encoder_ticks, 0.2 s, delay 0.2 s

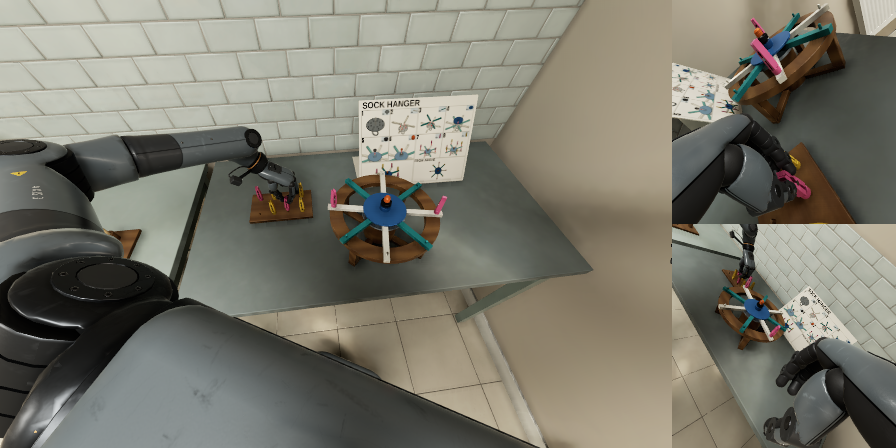R joints 56 129 -56 116 149 -60 -56, 421 -419 1152, 1 0 -100, 62 79 0, 38, tips 17 20 124, 26 74 124, 6 74 124, -13 40 67. L joints 42 82 -59 94 120 -48 -62, 536 356 882, -1 2 -100, -41 91 2, 3, tips 15 -35 123, 24 -56 125, 6 -53 123, -13 -40 59. Torso joints 700. Base. Camera 119 25 1444, 55 20 -81, 35 -94 0
2684,3521,1415,3366,3744,1360,1415,38,17,20,124,26,74,124,6,74,124,-13,40,67,2522,2981,1372,3116,3408,1502,1344,3,15,-35,123,24,-56,125,6,-53,123,-13,-40,59,700,0,0,2048

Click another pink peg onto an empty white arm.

2684,3521,1414,3365,3744,1359,1414,38,17,19,124,26,74,124,6,75,124,-13,40,67,2559,3023,1402,3166,3409,1460,1408,0,19,-52,117,23,-44,120,6,-49,121,-13,-42,57,700,0,0,2048
